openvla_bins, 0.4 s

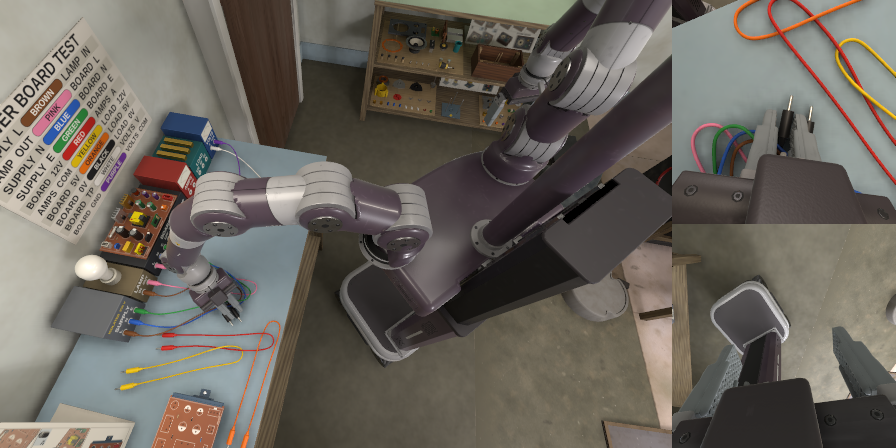R 490 -310 891, -3 44 90, 97 -20 13, 94. L -275 231 827, 32 72 62, -73 61 -32, 17. Base. Camera 872, 4 -44 -90

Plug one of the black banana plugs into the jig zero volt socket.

128 128 128 128 128 128 255 129 128 128 128 129 128 0 128 128 128
